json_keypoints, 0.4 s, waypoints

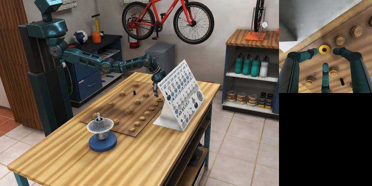R 671 278 71, 0 -1 -100, -82 -57 1, 49, tips 0 -33 152, 28 16 152, -29 17 152. Base. Camera 1486 -1037 849, -53 72 -45, 82 57 -7
{"arm": {"points": [671.5, 278.5, 190.7, 699.5, 297.4, 70.4, 642.3, 258.0, 71.0], "thumb": [0.0, -33.0, 152.4], "index": [28.5, 16.4, 152.5], "middle": [-28.7, 16.6, 152.1]}, "base": [0.0, 0.0, 0.000]}

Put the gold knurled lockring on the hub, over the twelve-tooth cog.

{"arm": {"points": [672.4, 281.5, 145.8, 701.4, 300.2, 25.7, 643.2, 262.0, 25.9], "thumb": [0.0, -33.8, 152.8], "index": [28.5, 17.1, 152.5], "middle": [-28.6, 16.2, 152.5]}}
